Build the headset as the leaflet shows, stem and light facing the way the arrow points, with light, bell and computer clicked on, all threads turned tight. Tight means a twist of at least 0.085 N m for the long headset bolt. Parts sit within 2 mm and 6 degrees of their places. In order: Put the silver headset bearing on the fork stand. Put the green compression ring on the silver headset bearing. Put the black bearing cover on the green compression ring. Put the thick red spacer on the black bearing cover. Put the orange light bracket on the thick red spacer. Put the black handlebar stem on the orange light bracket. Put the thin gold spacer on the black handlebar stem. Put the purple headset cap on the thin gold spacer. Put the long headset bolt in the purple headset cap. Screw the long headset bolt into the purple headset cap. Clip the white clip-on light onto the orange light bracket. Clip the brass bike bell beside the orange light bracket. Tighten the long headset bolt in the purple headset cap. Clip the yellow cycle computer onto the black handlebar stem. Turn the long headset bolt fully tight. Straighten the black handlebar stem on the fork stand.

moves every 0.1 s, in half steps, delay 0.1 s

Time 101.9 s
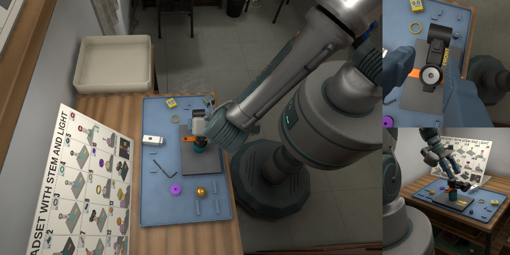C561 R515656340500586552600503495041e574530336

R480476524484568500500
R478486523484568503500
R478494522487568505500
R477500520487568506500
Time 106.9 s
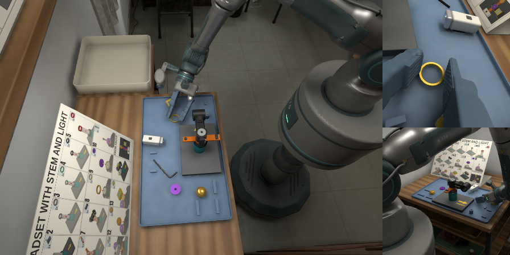C561 R483694366465557425408492537034e545569399

R502474498
R502486500
hold
hold
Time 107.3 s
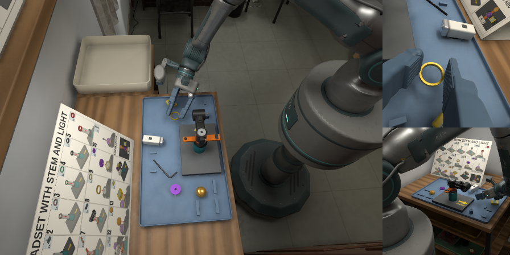C561 R483690366465557425408492537034e546567399

hold
hold
R502498498
R501498496
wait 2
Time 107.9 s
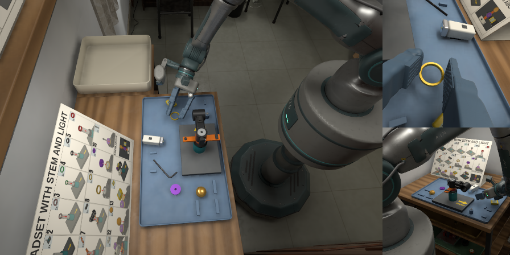C561 R483690365465557425408492537034e546567398

hold
R502482500
R504464497
R507434493500496500500
R510412486500490500500
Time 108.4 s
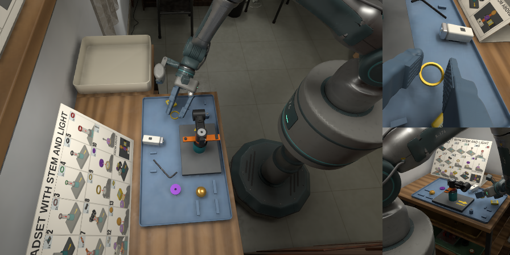C561 R483685365465557425408492537034e548561397

R517398479500488498500
R522396471500486498500
R531400458500486500500
R536408447500486500500
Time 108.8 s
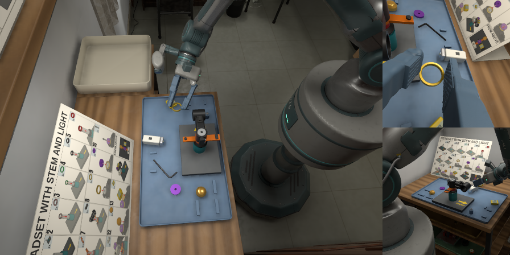C561 R486664360472557423405492529034e557545392

R547422436498486500500
R554438427498484500500
R561462420498486500500
R561484416500486500500
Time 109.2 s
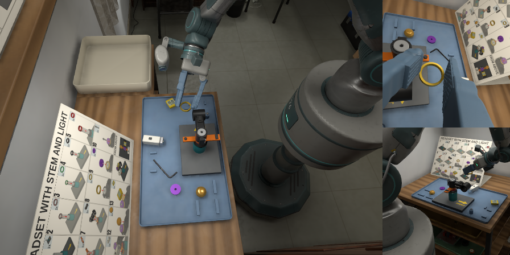C561 R496649346479557421402492520034e565533383

R553516427500488500500
R540540444498490498500
R524546470
R511534491
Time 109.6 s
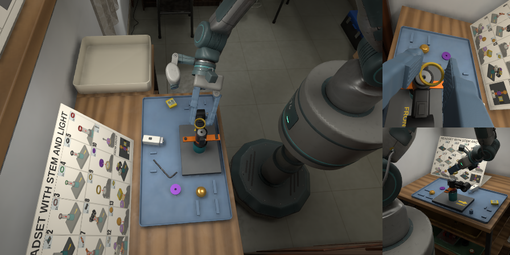C561 R506654332486557419401493512034e562535377

R504516500
hold
hold
hold
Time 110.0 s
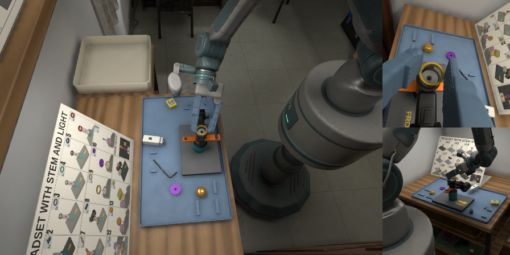C561 R506658332486557419401493512034e561536377

R504506502
R504514502500496502500
R504514500500490502500
R504508498500484500500
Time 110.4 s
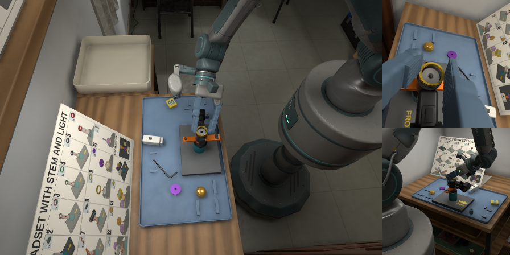C561 R507660332488557418401492509034e559538378

R504504498500484500500
R504502499500484500500
hold
R502500498
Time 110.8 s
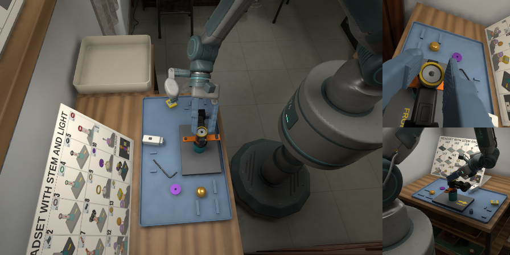C561 R507661332497556418400493498034e557541378

hold
hold
R502500500500500500510
R502500500500500500507
hold
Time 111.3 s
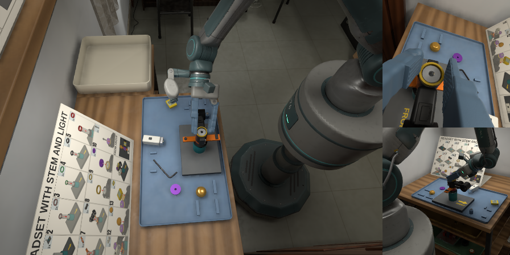C561 R507661332497556417400493498041e556541378

hold
R502498500
R500498500
hold
